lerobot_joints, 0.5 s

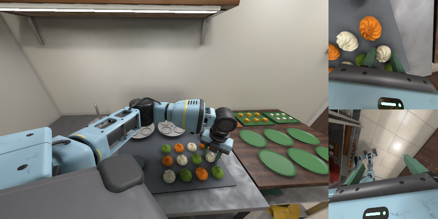R joints 45 124 11 120 -46 96 -149, 314 -386 1153, 0 0 -100, 0 -100 0, 110. L joints 109 33 -83 91 82 -92 73, 549 165 868, -1 1 -100, 26 -97 -1, 42. Torso joints 387. Base. Head 49 32. Camera 181 68 1312, 56 64 -52, 75 -66 0
{"right_j1.pos": 44.6, "right_j2.pos": 124.5, "right_j3.pos": 11.2, "right_j4.pos": 120.2, "right_j5.pos": -46.5, "right_j6.pos": 95.5, "right_j7.pos": -149.2, "right_grip.pos": 100, "left_j1.pos": 108.9, "left_j2.pos": 32.8, "left_j3.pos": -83.4, "left_j4.pos": 90.9, "left_j5.pos": 82.1, "left_j6.pos": -92.1, "left_j7.pos": 72.7, "left_grip.pos": 39, "t1.pos": 386.6, "forward.pos": 0.0, "left.pos": 0.0, "turn_left.pos": 0.0, "pan.pos": 48.8, "tilt.pos": 31.6}

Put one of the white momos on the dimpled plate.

{"right_j1.pos": 44.7, "right_j2.pos": 124.5, "right_j3.pos": 11.2, "right_j4.pos": 120.3, "right_j5.pos": -46.5, "right_j6.pos": 95.5, "right_j7.pos": -149.1, "right_grip.pos": 100, "left_j1.pos": 113.2, "left_j2.pos": 42.9, "left_j3.pos": -80.8, "left_j4.pos": 99.4, "left_j5.pos": 87.2, "left_j6.pos": -96.7, "left_j7.pos": 71.2, "left_grip.pos": 38, "t1.pos": 386.9, "forward.pos": -0.1, "left.pos": 0.1, "turn_left.pos": 0.0, "pan.pos": 48.7, "tilt.pos": 31.6}
